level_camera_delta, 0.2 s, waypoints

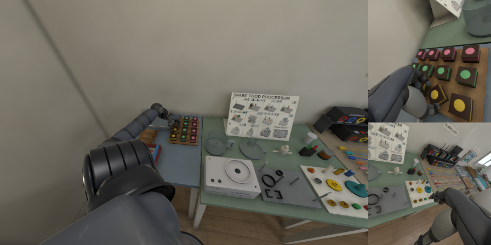R 489 307 78, 0 100 0, 81 0 59, 96, tips 15 -12 123, 21 106 124, 4 106 125, -13 107 122, -28 104 102. L -65 600 627, 0 100 0, -78 0 -63, 28, tips 15 -17 125, 15 -77 125, 6 -43 74, -10 -40 66, -21 -39 60. Base. Head 54 41. Camera 659, 0 66 75, 100 0 0

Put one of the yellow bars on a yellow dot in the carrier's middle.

R500500500t500500500 L500514500500500500501t500500500i500500500m500501500r500500500l501500500 B500500500 E500500
